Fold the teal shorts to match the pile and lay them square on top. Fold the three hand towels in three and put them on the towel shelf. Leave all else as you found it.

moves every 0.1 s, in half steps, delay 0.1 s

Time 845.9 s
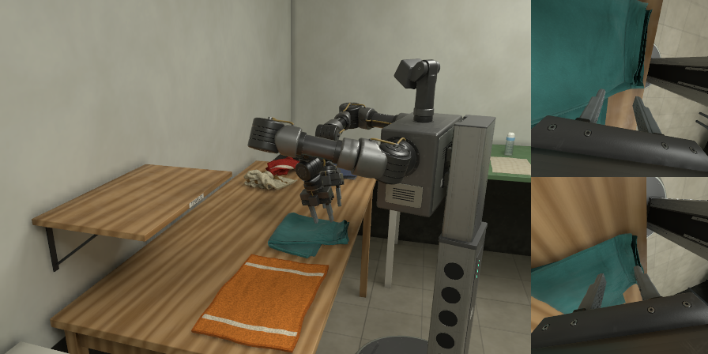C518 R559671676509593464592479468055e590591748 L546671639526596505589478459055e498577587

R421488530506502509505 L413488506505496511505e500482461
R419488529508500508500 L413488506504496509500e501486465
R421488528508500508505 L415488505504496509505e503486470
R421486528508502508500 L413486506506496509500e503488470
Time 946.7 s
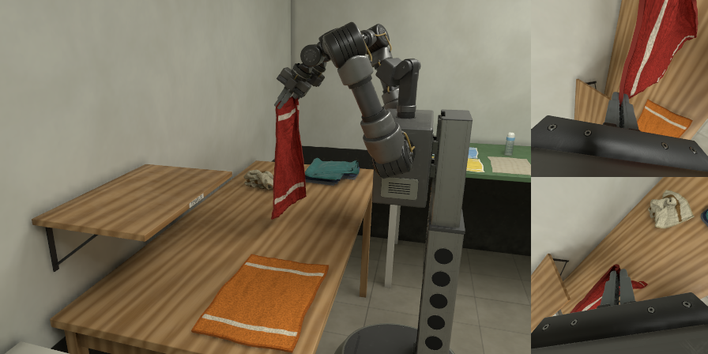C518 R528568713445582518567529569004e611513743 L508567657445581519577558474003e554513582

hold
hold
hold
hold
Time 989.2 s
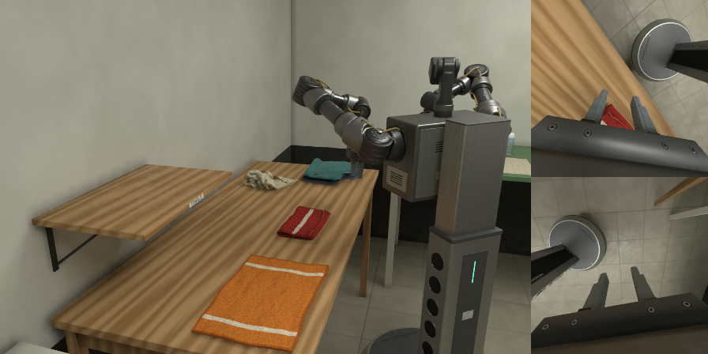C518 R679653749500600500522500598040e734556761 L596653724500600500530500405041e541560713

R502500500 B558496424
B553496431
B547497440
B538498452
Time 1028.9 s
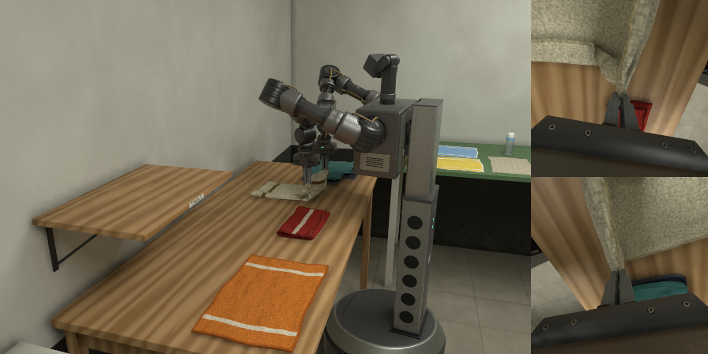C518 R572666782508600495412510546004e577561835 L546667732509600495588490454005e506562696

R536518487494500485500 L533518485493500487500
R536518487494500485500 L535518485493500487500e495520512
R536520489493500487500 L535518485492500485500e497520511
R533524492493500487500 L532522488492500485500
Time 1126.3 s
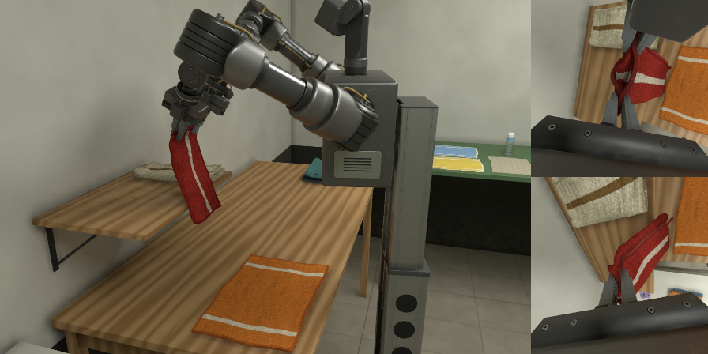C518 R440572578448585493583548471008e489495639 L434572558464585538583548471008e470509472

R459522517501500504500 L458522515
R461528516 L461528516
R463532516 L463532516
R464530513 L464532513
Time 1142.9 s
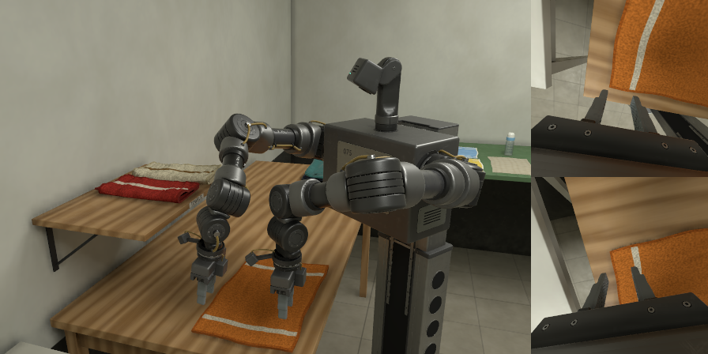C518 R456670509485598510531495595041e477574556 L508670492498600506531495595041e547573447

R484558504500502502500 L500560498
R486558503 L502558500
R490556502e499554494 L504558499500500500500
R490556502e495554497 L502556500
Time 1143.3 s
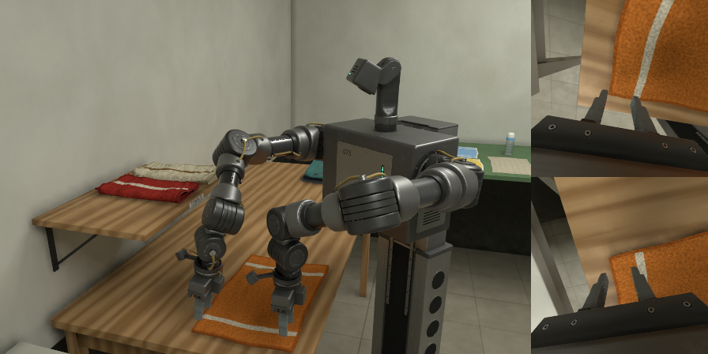C518 R453682509484598511532495595041e476585555 L509682491498600506531495595041e545582447

R489554505500500502500e499550496 L502554500
R491540504e501536498 L502540500
R498522500e501522498 L500522502
R500508498e500516502 L500510500
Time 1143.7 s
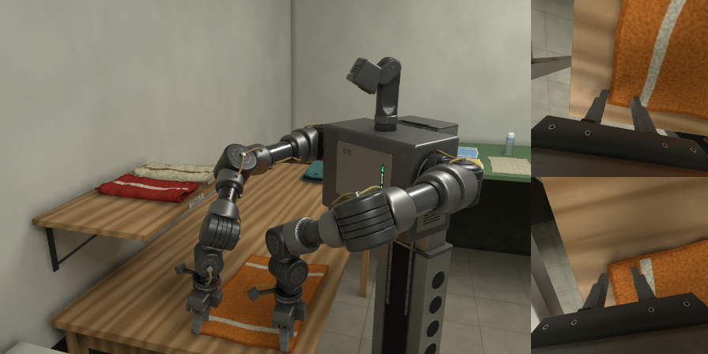C518 R452690510484598511532494595041e476593555 L509690491499600506531495595041e544589448

R502508500e500514502 L502510501
R500512502e498516500 L500510500
R499512502500500500492e500508500 L500510500500500500492
R501508504e497506503 L500508502
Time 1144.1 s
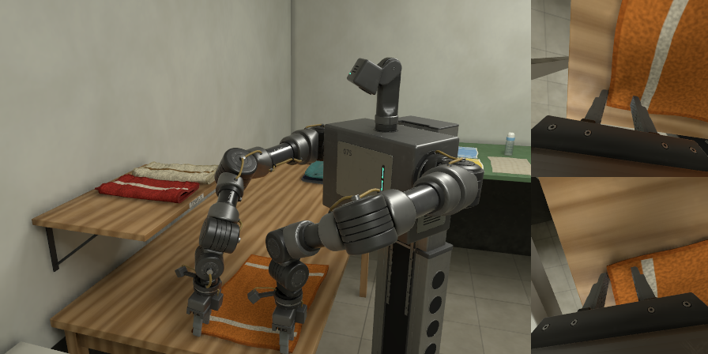C518 R452692510484598511532495595041e476595555 L509692491498600506531495595039e544590448

R501504504500500500490 L503506503500500500490
R501506506500500500492 L503504505500500498492
R501506506500500500490 L501506506500500498490
R501506506 L501506506
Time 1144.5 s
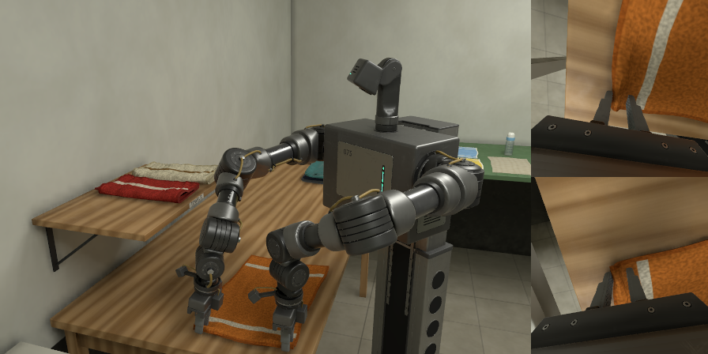C518 R452692511483598511532495595021e475595556 L509692492498600506531495595019e543590448

R501506504500500498490 L501506506500500500493
R501506506 L504506507
R501508504500500500496 L503506505502500500495
R501506506 L502506508
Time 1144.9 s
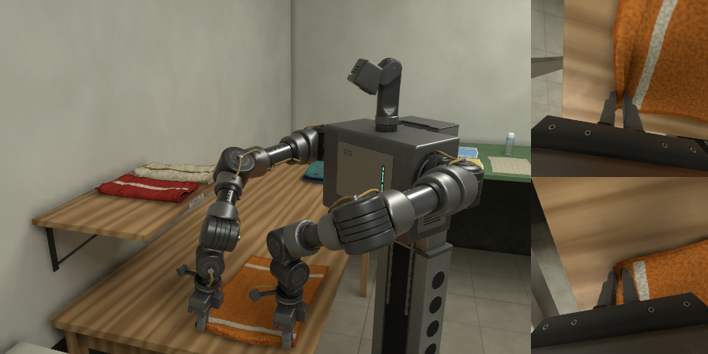C518 R453692512484598511532494595008e474595557 L509692493498600506531495595010e543590449

R501508506 L502506508500500498495
R502508508 L504506507500500498495
R502508508 L502508508
R502508508 L502508508
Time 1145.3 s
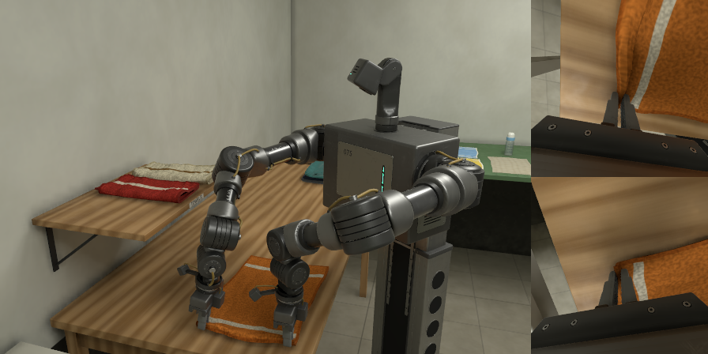C518 R453692513483598511532495595008e473594558 L510692494499600506531495595007e543591449

hold
hold
R500506502 L500504502e498494500
R501494504 L501494504
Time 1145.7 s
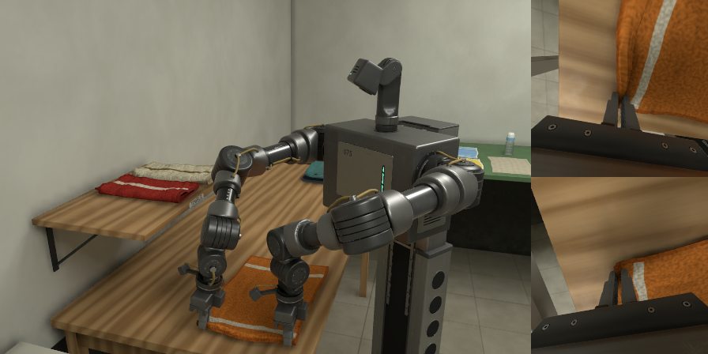C518 R453692513483598511532495595007e473594558 L510692495499600506531495595006e543590449

R501482504502500500500 L501480506502500500500
R501472504502500500500 L503470505
R503466503502500500495 L503464505502500500500
R504458509504500499500 L504460509504500499500
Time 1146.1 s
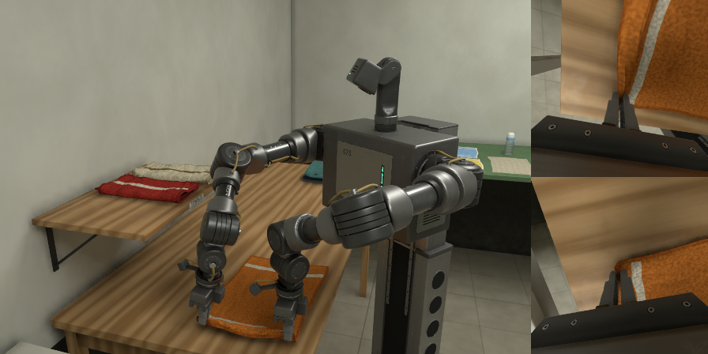C518 R453687514484598512532493595006e472590559 L510687496499600507531494595005e543586449

R506456517503500497500 L506456517506500499490
R506456525505500497500 L508456523
R509458529 L509458529503500497500
R510462532504500499500e490456519 L511462534503502497500
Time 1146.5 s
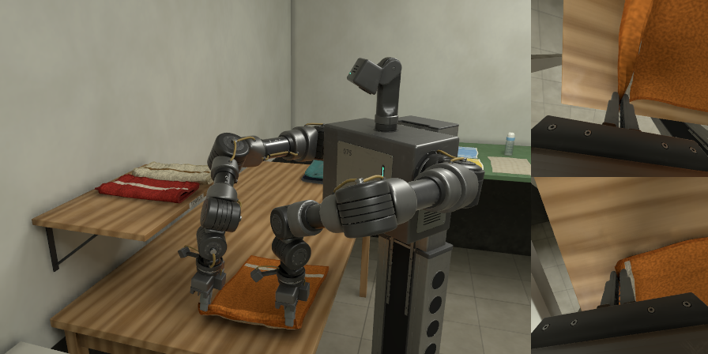C518 R455678518485598515532490594004e470584562 L512678500500599510531490595005e544581449

R512466538506500499500e493450520 L512464538506500499500
R515470542506500499500 L515470542506500499500
R516474546506500499500 L515474544506500499500
R516480547e488468528 L516480547e485484520
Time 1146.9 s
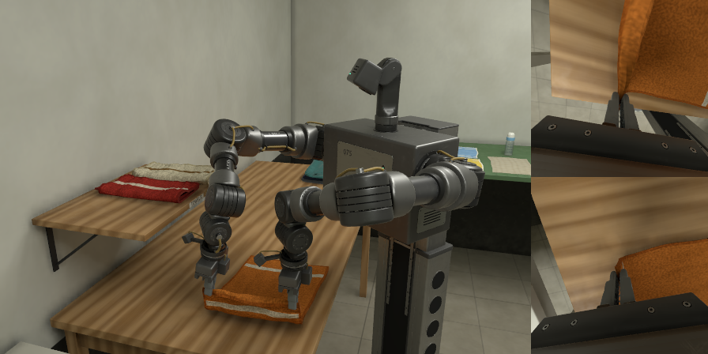C518 R458672527486597518531487594004e467575568 L514671508501599513531487594005e543577451

R516484547505500497500e492464525 L515486550503500497500e483488523
R517488551505500497500e492470525 L517490551505500497500e485496520
R519496551505500497500 L517496549508500498500e486506518
R517502549506500499500 L517500549
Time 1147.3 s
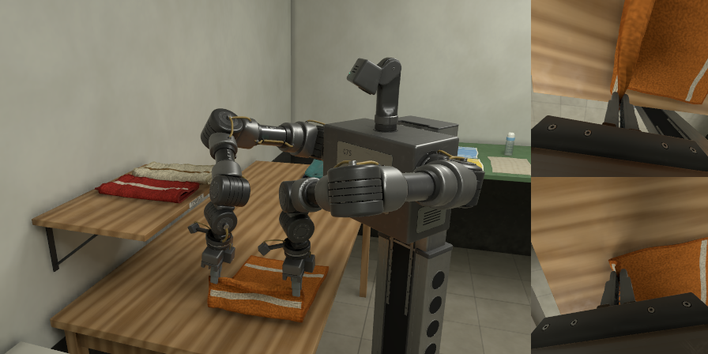C518 R461669537487597521531484594004e465569574 L518669518502599516531484594005e539576456

R517506549 L517506549506500499500
R516512547506500499500 L516512547
R516516546 L514516546506500499500
R515520542506502499500 L513520542506500499500
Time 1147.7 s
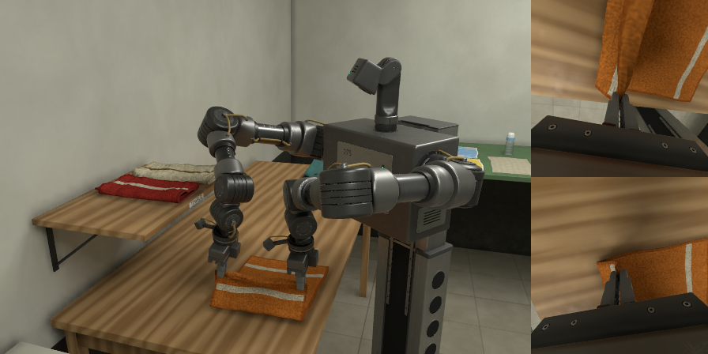C518 R464671546488596524531481593004e462570578 L521671528503598519531481593005e535579460

R514524540506502499500 L514526540506500499500
R513530534505500497500 L513530534506500499500
R510532531505500497500 L512532530
R508536525506500499500 L508534525504500499500
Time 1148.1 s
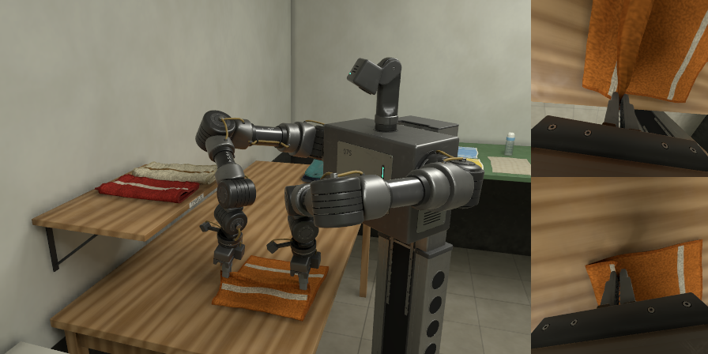C518 R467677554489596527531477592004e460574581 L523677535504597523530477593005e532586464

R507538519506500499500 L507538521506500499500
R505540513 L505540513506500499500
R504538507504500499500 L503538505504500499500
R503526503 L501526504
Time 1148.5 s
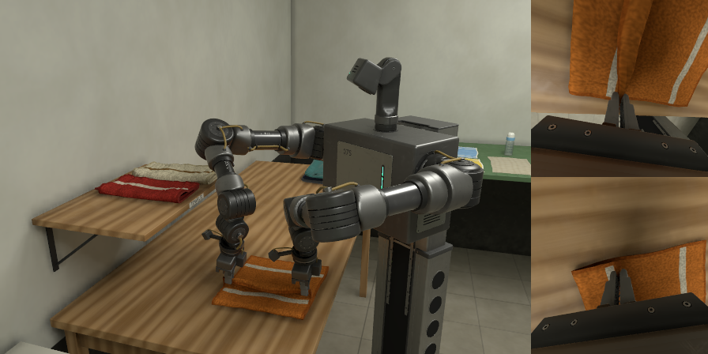C518 R468685557490595530531474592004e459580580 L524685538505597525530474592005e531594465

L500510502502500500500
Le500496500
hold
hold
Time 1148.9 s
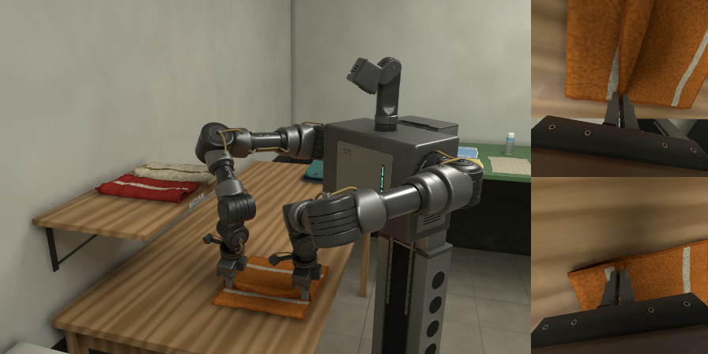C518 R468686557490595530531474591004e459581579 L524686538505596526530474592005e531594465

hold
hold
hold
L502498500
hold
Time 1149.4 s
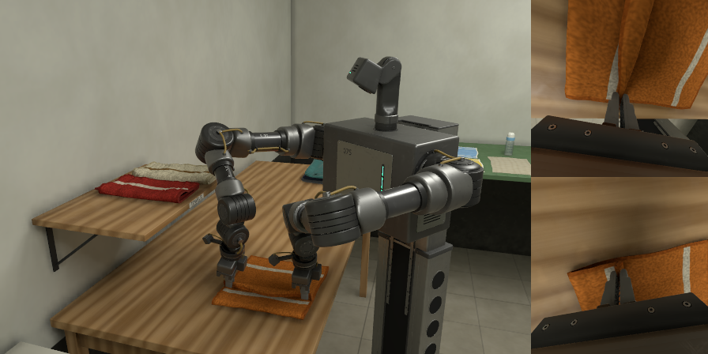C518 R468686557490595530531474591004e459581579 L525686538505596526530474592005e531594465

hold
hold
R501498506500500500511 L501500506500500500511
R503498512500498500526 L503500512500500500526
R503500514 L504500516
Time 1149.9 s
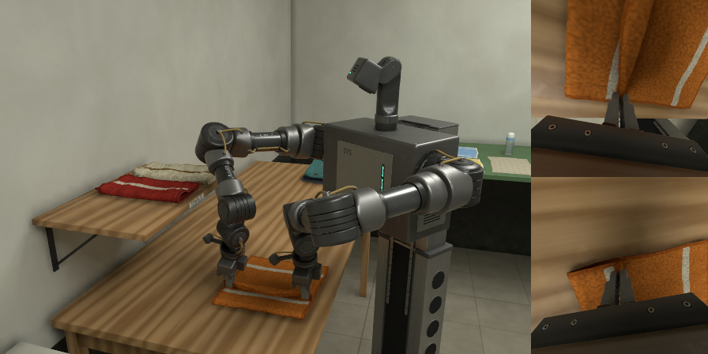C518 R468686558490595530530474592016e459581580 L525686540505596526530474592014e531594466

R502500514 L503500514
L504500509
R501500506 L503500505
R505500511 L505502511
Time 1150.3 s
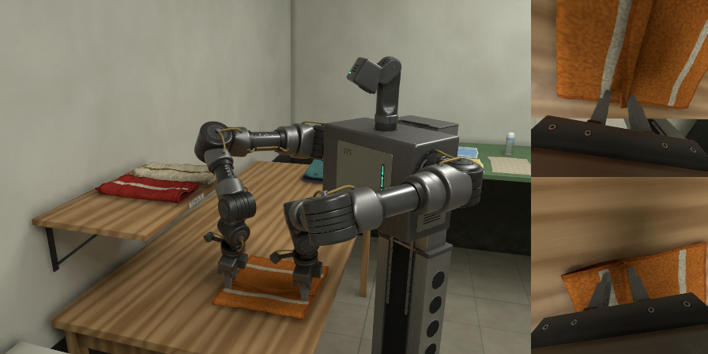C518 R468686560490595530530474592030e458581581 L525686541505596526530474592031e530595468

R507500521 L505502519
R508500525 L508502525
R509502527 L509500527
R508502525 L509502527
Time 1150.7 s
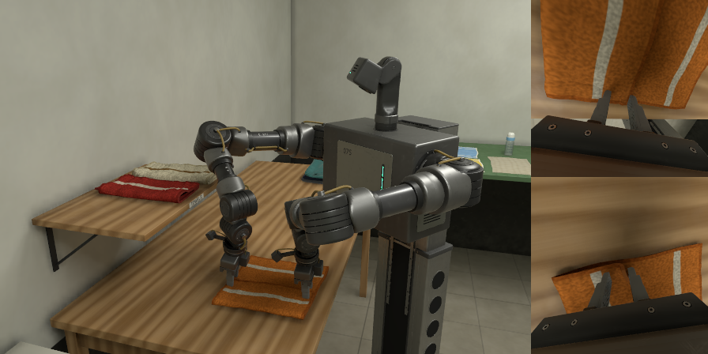C518 R470686564490595530530474592030e457581584 L527687546505596526530474592031e528596471

R508502525e495496514 L508502525
R508502525e497494511 L508502525
R508498525500500500503 L508498523500500500503
R505478513 L503478514
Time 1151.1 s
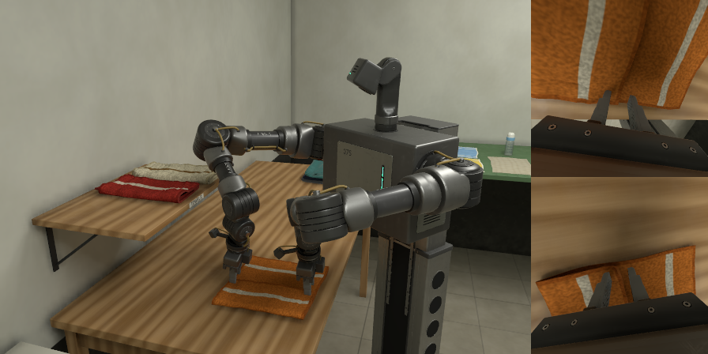C518 R472687569490595530530474592030e456580587 L528687551505596526530474592031e526597476

R500458502500500500506 L501458504500500500506
R499446496 L501446496
R499442496502500500510 L500444494500500500504e503444497
R499444496 L499444496e505444495
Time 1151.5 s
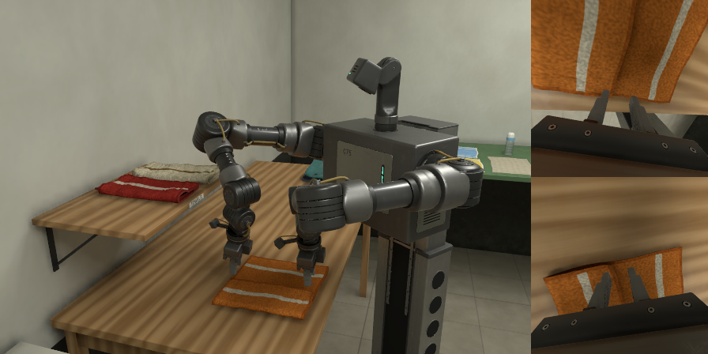C518 R472677569490595530530474592040e457573589 L529677551505596526530474592040e526589476

R499448496500500500500 L498448499
R500468500 L500468498
R500486498
L500500500
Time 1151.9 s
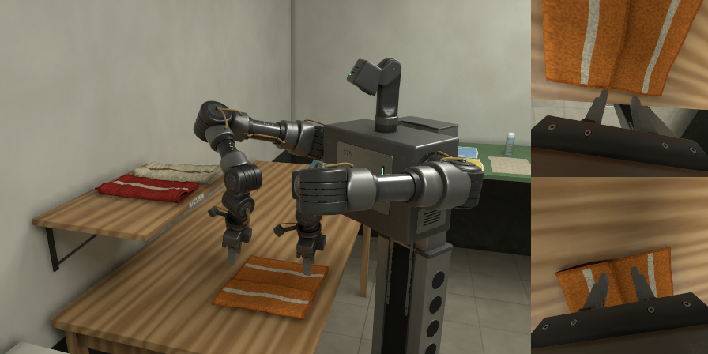C518 R472670569490595530530474592040e458567591 L528670550505597526530474592041e527582475

hold
hold
hold
hold
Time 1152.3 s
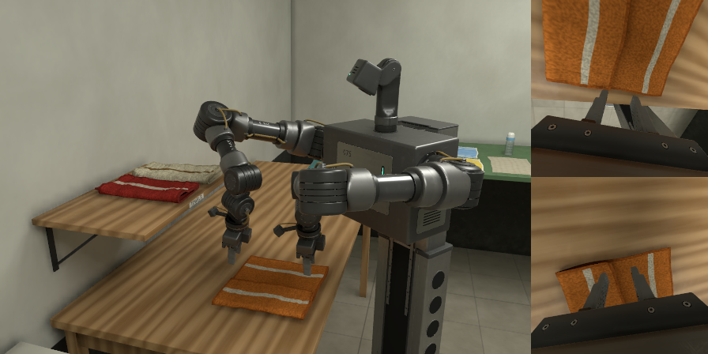C518 R471670569490595530530474592040e458567591 L528670550505596526530474592041e527582475

hold
hold
L500500502 B496500498
B486500494
B472500488
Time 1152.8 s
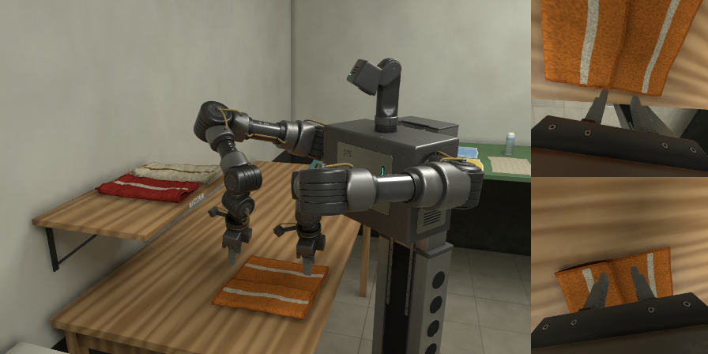C518 R473670570490595531531474591040e460567593 L529670552506596526531473591041e528582477

B458501482
B447501477
R508496506 B441501475
B440501475
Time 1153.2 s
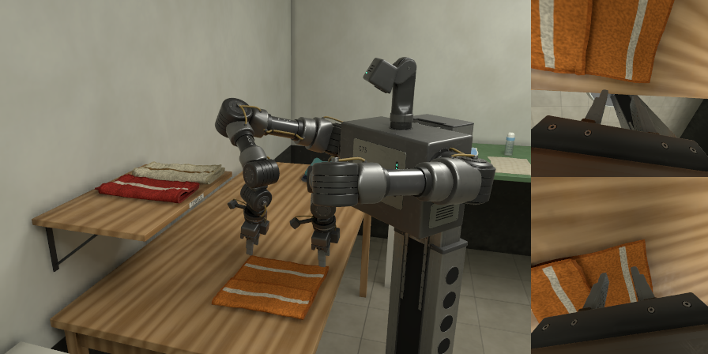C518 R494670592492595531537474589040e478567612 L549670569507596525538474589041e540582491

B442501474
R498500499 B449501477
B460501482
R497500497 B473500488
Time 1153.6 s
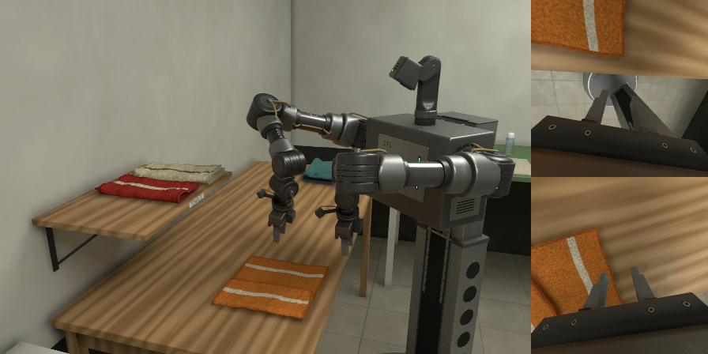C518 R513669609494595531543475587040e500567631 L566670583508597525543474586041e553582507

B488500495
hold
hold
hold
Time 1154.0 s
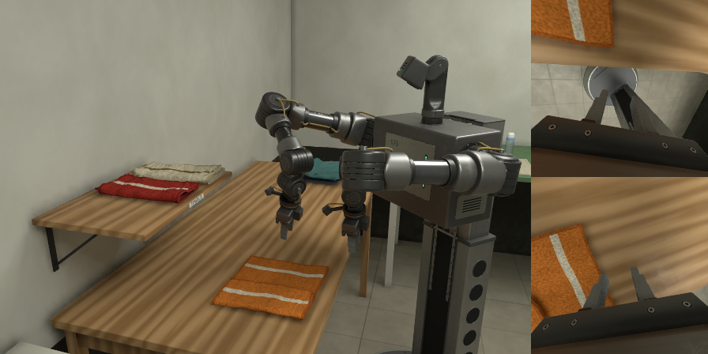C518 R513670609494595531543474586040e503567633 L566670583509596525543474586041e555582508

hold
hold
hold
R498502499
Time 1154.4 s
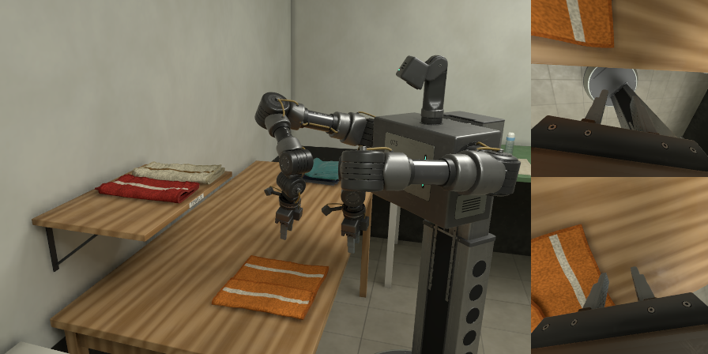C518 R513670609494595531543474586040e503567633 L567670583509596525543474586041e554582508

L500500498
hold
hold
R483508496495496503500 L484508504495498503500
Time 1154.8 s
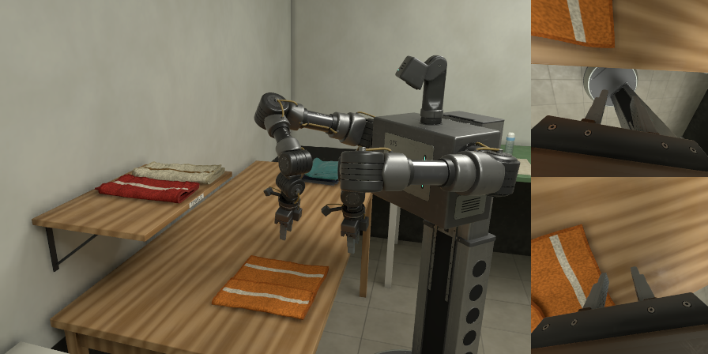C518 R513670609494595531543474586040e503567633 L567670583509596525543474586041e555582508

R461516493487494505500 L466516504487494507500
R450520492483492506500 L458520506484494508500
R451520494483492506500 L457520509484494508500
R452520491484492508500 L459520508484494510500
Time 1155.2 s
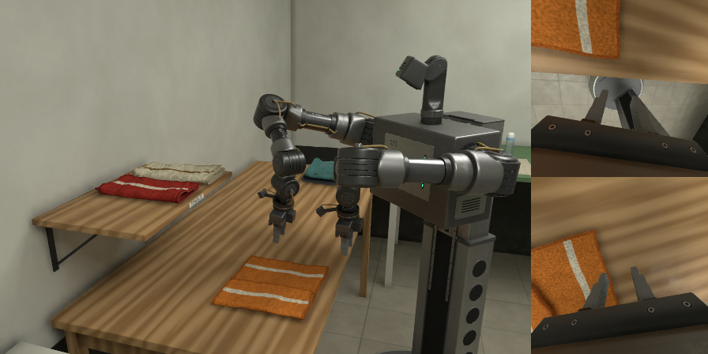C518 R505673608489597521540484590040e501570640 L559674584503599516541484590041e553582517

R452518489484492508500 L460520504484492510500
R454518489484492508500 L460518504484494510500
R452520491483492506500 L458518505484494510500
R452520491481492507500 L459518508484494510500
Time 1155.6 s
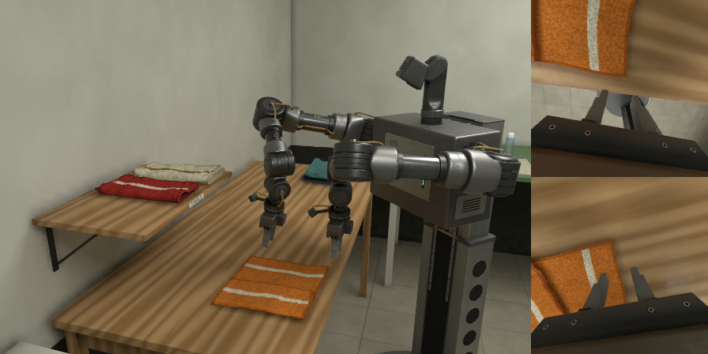C518 R495677606484598510535497594040e500574648 L551678585496600505538497593041e552581528

R454520491483492506500e494536549 L460520506486494510500e497516546
R466528496489494505500e494542534 L468528506491496506500e496536526
R476536502 L479538505
R482540502 L484542504
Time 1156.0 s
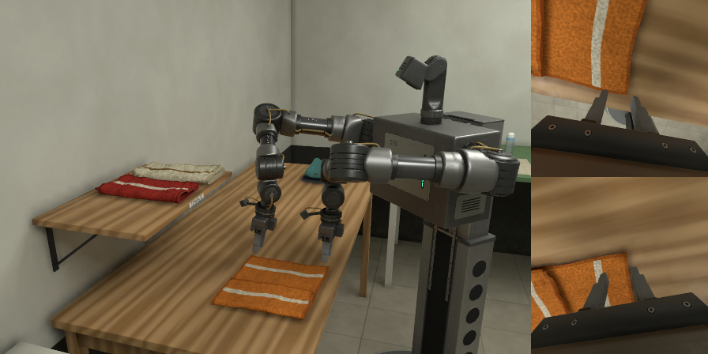C518 R487684605480598501531505595040e498581655 L544684587492600498535505594041e551587534

R484540504 L484540504
R491530504 L490530502
R497518503 L497518503
R500510500 L500512500
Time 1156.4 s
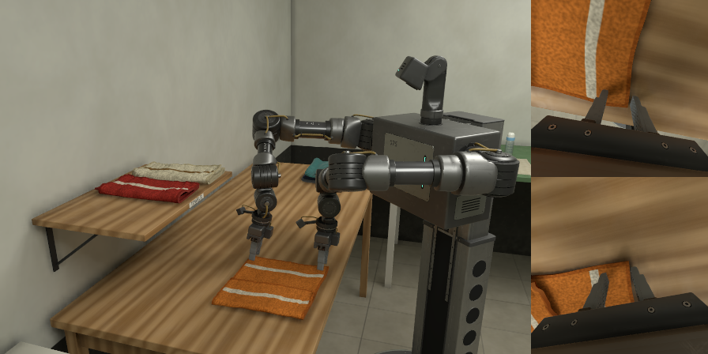C518 R485690606480598501531505595040e498586655 L542690587492600497535505594041e551592536

R501510498 L502510500e500520498
R501512498 L502510500e500526494
R500512498500500500493 L500510500500500500493e500528494
R500508498 L499508496
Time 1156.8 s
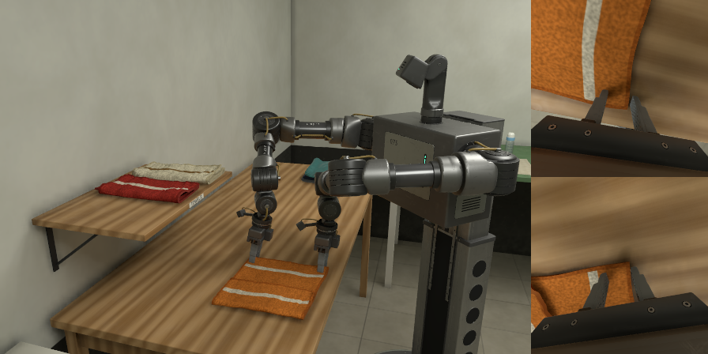C518 R485692605480598501531506595034e498587654 L542692587492600498535505594040e551597535

R499502496500500500490 L499504494500500500490
R499504496500500500492 L496502493500500500490
R499504494500500500490 L496502493500500500490
R499504494 L496504493
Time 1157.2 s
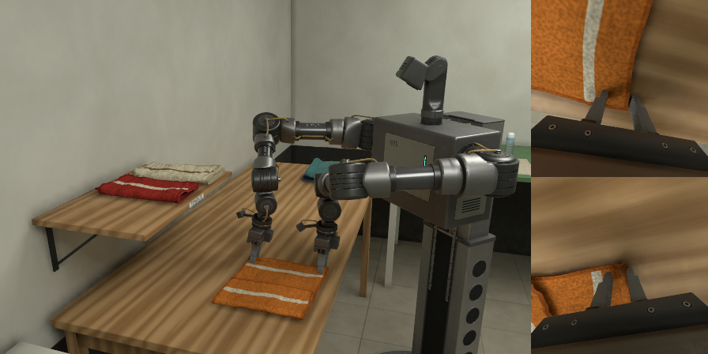C518 R485692605480598500531506595019e498588653 L542692586491600497535506594035e551597534

R499504494502500500493 L499504494500500500490
R497504495 L499504494500500500490
R497504495500502500495 L499504494502500500490
R496506493 L499504494502500500490
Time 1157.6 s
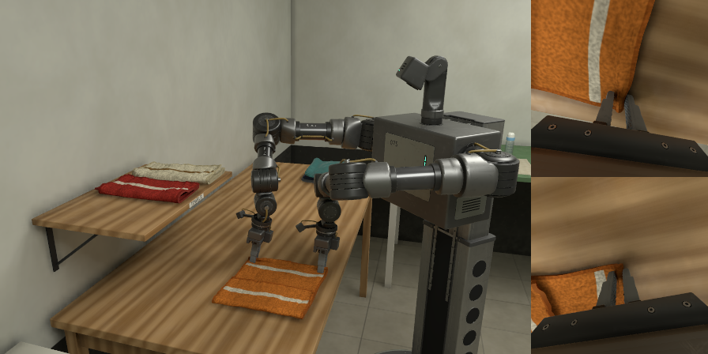C518 R485692604480598501531506595008e498588652 L542692585491600497535506594016e551597533

R499506494500500500500 L499504494502500500492
R499506494 L499504494500500498494
R496506493 L496506493
hold
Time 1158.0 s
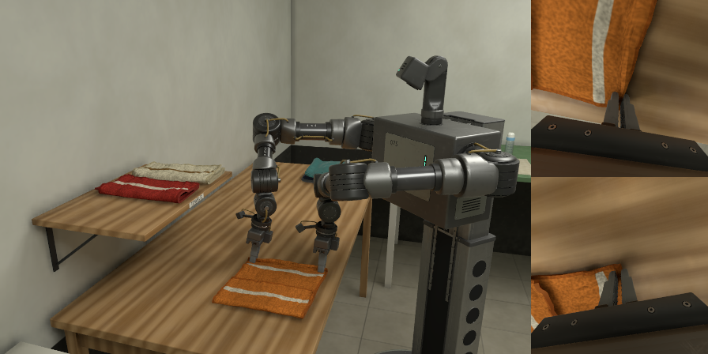C518 R485692603480598501531506595008e498588651 L541692584492600497535506594006e551597532

hold
hold
R500504498 L499502496500500500490
R500492498 L499490494
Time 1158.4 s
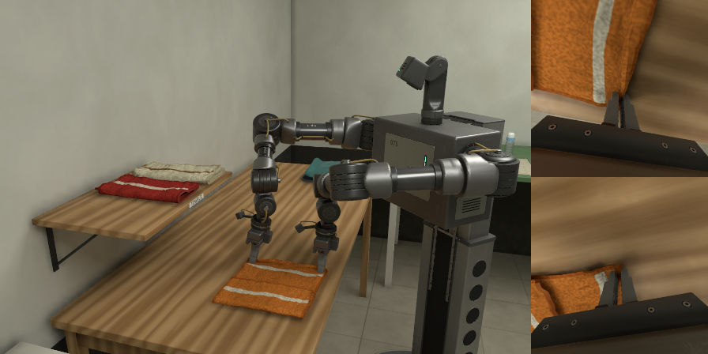C518 R484691602480598501531506595008e498588651 L541692584492600497535506594005e551597532

R497478497498500500500 L499476494498500500500
R497468495 L499466494
R499462494498500500500 L499462496498500500500
R497458488496500501495 L497458488497500503500
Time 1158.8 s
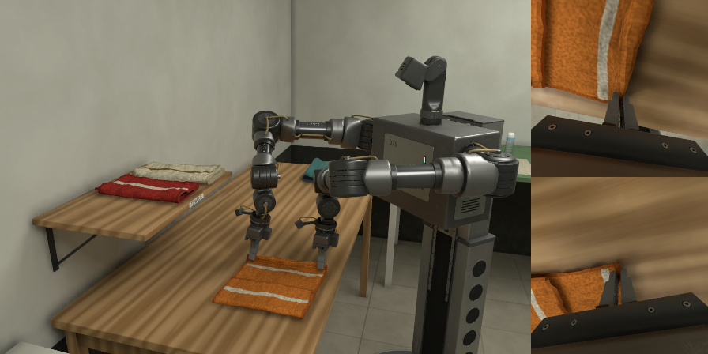C518 R484686601479598500531507595007e498584652 L541686583491600496535507594004e551593531

R493452481496500501500 L493454481
R491452473496500501500e503466489 L489452472496500501500e504454484
R489454466496500501500e504466483 L487454466496500501500e506444484
R488460460496500501500 L486458460494500501500e507440486
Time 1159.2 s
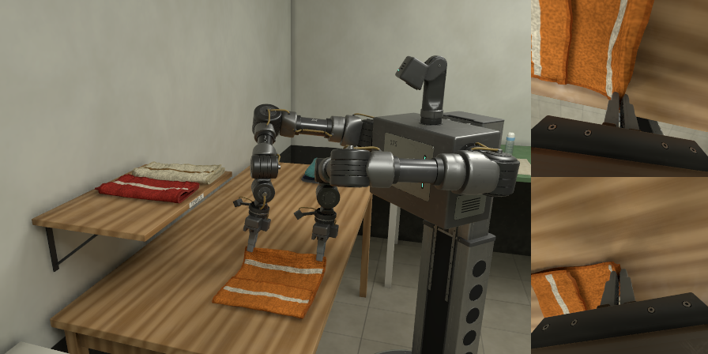C518 R482677596479598497531510594004e499578651 L539677578490599494535509593004e551583528

R485464458496500501500 L485464458e509448477
R486472462496500501500 L487474464496500501500
R488482468497500503500 L488482468
R491486471497500503500 L489484472496498501500
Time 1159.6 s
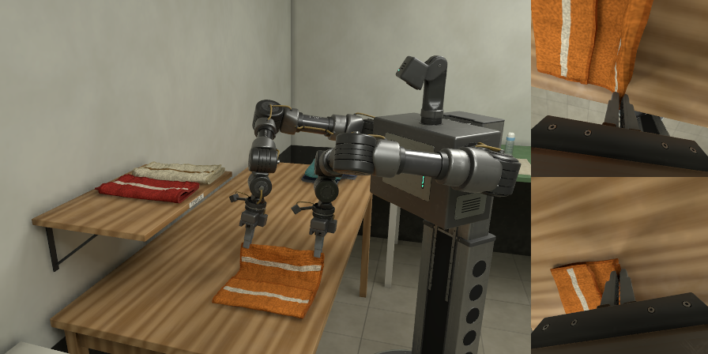C518 R479670588478597495531512594004e499575646 L536670570489599491535512593004e553576523

R491488473 L491486473
R491488473496500501500 L491490473496500501500
R491490471 L491492471e506478484
R490492469 L488492470e508468492
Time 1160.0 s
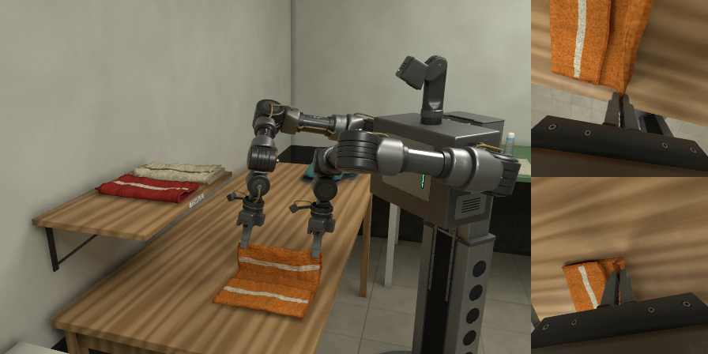C518 R477668582477597493531514594004e500574642 L534668564489599489534514593004e554573520

R488492470498500500500 L488492470498500500500e509470487
R490494469496500501500 L488494470496500501500
R490496469 L490496469
R488496470496500501500 L488496470
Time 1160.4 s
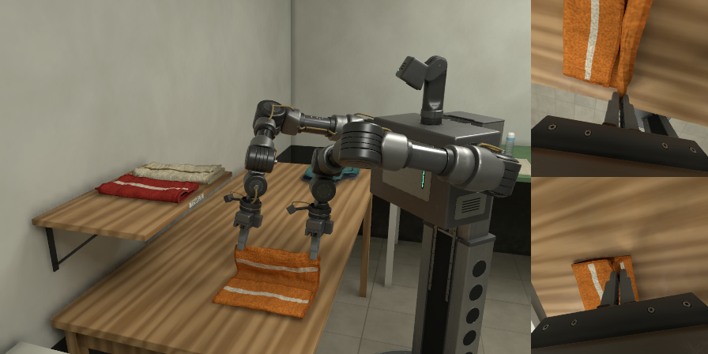C518 R475667576477597491531516594004e500574637 L531667558488599488534516593004e555569517

R488498468 L488498468499500502500
R485502458496500501500 L485502458497500503500
R483504449497500503500 L481506449494500501500
R482510445495500503500 L479510443494500501500
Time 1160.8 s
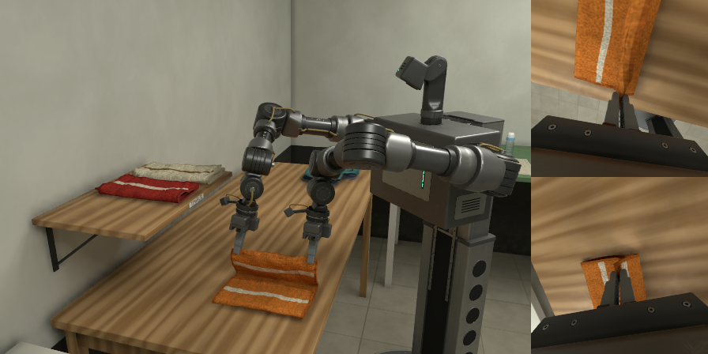C518 R472667567476597489531518593004e501576630 L528668549487598485534518592004e556569512

R482516445 L480516445494500501500
R481522449494500501500 L481520449
R482524455495500503500 L483524457497500503500
R484528463495500503500 L486528460495500503500
